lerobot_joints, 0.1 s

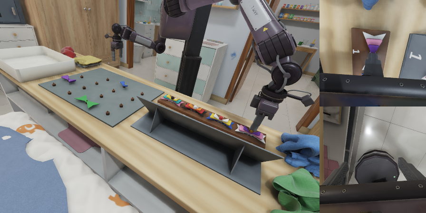R joints 5 0 -19 107 4 -111 30, 442 -111 805, 0 0 -100, -26 -96 0, 110. L joints 66 133 -137 60 -33 42 -2, -215 711 841, -1 1 -100, 58 81 0, 0. Torso joints 698. Base. Camera 184 1130 1157, -9 -84 -53, -99 3 12
{"right_j1.pos": 5.1, "right_j2.pos": -0.1, "right_j3.pos": -18.8, "right_j4.pos": 106.5, "right_j5.pos": 4.4, "right_j6.pos": -111.5, "right_j7.pos": 29.9, "right_grip.pos": 100, "left_j1.pos": 65.6, "left_j2.pos": 132.6, "left_j3.pos": -136.9, "left_j4.pos": 60.0, "left_j5.pos": -32.9, "left_j6.pos": 42.4, "left_j7.pos": -2.1, "left_grip.pos": 0, "t1.pos": 698.3, "forward.pos": 0.0, "left.pos": 0.0, "turn_left.pos": 0.0}

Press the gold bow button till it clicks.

{"right_j1.pos": 5.2, "right_j2.pos": -0.1, "right_j3.pos": -18.8, "right_j4.pos": 106.6, "right_j5.pos": 4.4, "right_j6.pos": -111.6, "right_j7.pos": 29.9, "right_grip.pos": 100, "left_j1.pos": 64.7, "left_j2.pos": 133.1, "left_j3.pos": -136.1, "left_j4.pos": 61.1, "left_j5.pos": -33.0, "left_j6.pos": 42.1, "left_j7.pos": -2.0, "left_grip.pos": 0, "t1.pos": 697.6, "forward.pos": 0.0, "left.pos": -0.2, "turn_left.pos": 0.0}
